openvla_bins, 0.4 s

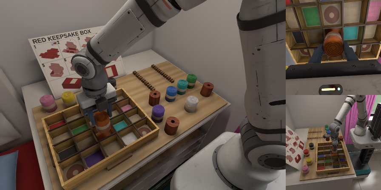R -147 78 559, -5 73 68, 82 -36 45, 52. Base. Camera 593, 5 -73 -68

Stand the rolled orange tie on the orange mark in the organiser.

128 133 131 128 128 128 98 128 128 128
